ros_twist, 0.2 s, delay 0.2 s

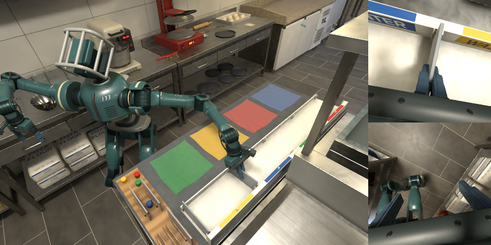R 312 -322 184, 0 0 -100, 0 -100 0, 110. L 318 748 59, 28 33 -90, 76 -64 0, 5. Base. Camera 891 655 876, -73 -19 -65, -18 98 -9

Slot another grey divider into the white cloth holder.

right_twist: {linear: {x: 0.000, y: 0.000, z: 0.000}, angular: {x: 0.00, y: 0.00, z: 0.00}}
right_gripper: {position: 0.110}
left_twist: {linear: {x: 0.002, y: -0.004, z: -0.014}, angular: {x: 0.00, y: 0.00, z: 0.00}}
left_gripper: {position: 0.000}
cmd_vel: {linear: {x: 0.000, y: 0.000}, angular: {z: 0.00}}
